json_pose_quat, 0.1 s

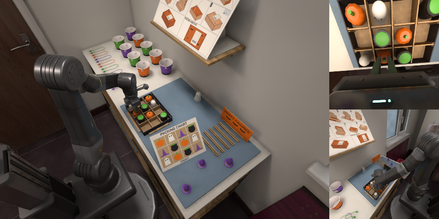R 371 221 71, 0 0 -100, 0 -100 0, 18. Base. Camera 184 -447 883, 31 55 -78, 84 -54 -4
{"arm": {"position": [0.371, 0.221, 0.071], "rotation": [0.001, 1.000, -0.002, 0.001], "gripper": 0.018}, "base": [0.000, 0.000, 0.000]}

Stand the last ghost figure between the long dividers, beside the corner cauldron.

{"arm": {"position": [0.372, 0.222, 0.081]}}
